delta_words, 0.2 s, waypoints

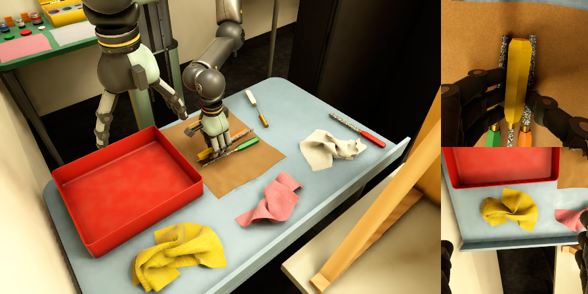R -149 351 420, 0 100 0, 80 0 60, 126, tips 0 -75 145, 23 74 147, 0 74 147, -23 74 147. L -31 669 670, 1 100 0, -60 1 80, 18, tips 0 19 145, 23 -17 146, 0 -17 146, -23 -16 147. Base. Camera 714, -1 70 71, 100 2 0

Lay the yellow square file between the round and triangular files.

R right 0 tipaway 0 L down 11 away 1 close 15t500490497i500504499m500505499r500505499 B500500500
